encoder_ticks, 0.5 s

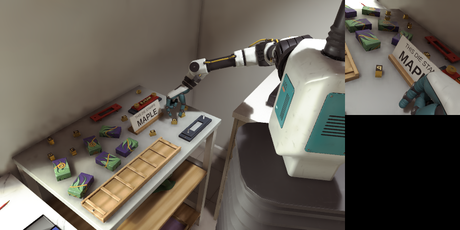R joints -19 70 90 107 -42 -24, 360 -469 916, -7 38 -92, 99 16 -1, 17, tips 15 25 124, 15 70 125, 6 44 74, -10 40 66, -22 39 59. Torso joints 462. Base. Camera 288 584 1654, 6 -81 -58, -99 -11 4
1835,2842,3071,3265,1573,1780,17,15,25,124,15,70,125,6,44,74,-10,40,66,-22,39,59,462,0,0,2048

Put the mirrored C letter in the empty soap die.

1661,2880,3258,2678,1760,2221,19,15,23,124,15,71,126,6,44,74,-11,40,66,-21,39,59,462,0,0,2048
